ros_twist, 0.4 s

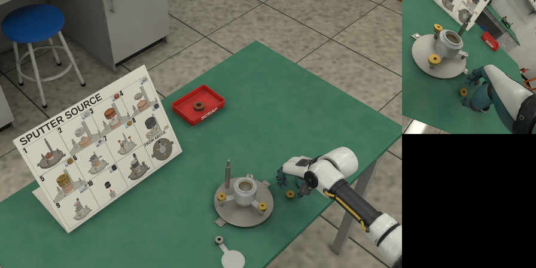R 459 -556 39, 0 0 -100, 100 1 0, 34, tips 15 22 124, 24 71 126, 6 71 125, -10 40 66, -22 39 60. Base. Camera 35 178 1166, 50 -45 -74, -68 -73 -1

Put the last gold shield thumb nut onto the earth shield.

twist: {linear: {x: 0.000, y: -0.001, z: -0.029}, angular: {x: 0.00, y: 0.00, z: 0.00}}
gripper: {position: 0.027}
thumb: {thumb_x: 0.002, thumb_y: 0.012, thumb_z: 0.000}
index: {index_x: -0.001, index_y: -0.017, index_z: 0.000}
middle: {middle_x: 0.000, middle_y: -0.012, middle_z: 0.000}
ring: {ring_x: 0.000, ring_y: 0.000, ring_z: 0.000}
little: {little_x: 0.000, little_y: 0.000, little_z: 0.000}
cmd_vel: {linear: {x: 0.000, y: 0.000}, angular: {z: 0.000}}
